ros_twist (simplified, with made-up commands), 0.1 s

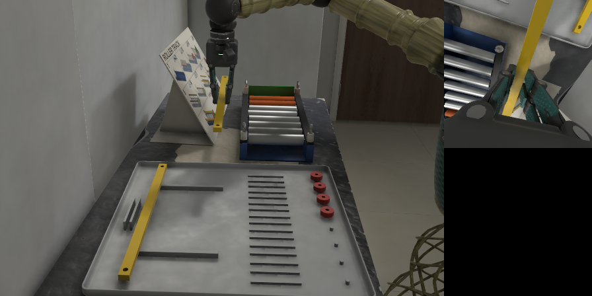R 704 -259 929, 0 0 -100, 100 -6 0, 20. Base. Camera 720 989 1335, -1 -91 -41, -100 1 1

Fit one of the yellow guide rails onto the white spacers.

twist: {linear: {x: -0.064, y: -0.234, z: 0.000}, angular: {x: -0.01, y: 0.03, z: -0.07}}
gripper: {position: 0.000}
cmd_vel: {linear: {x: 0.000, y: 0.000}, angular: {z: 0.00}}
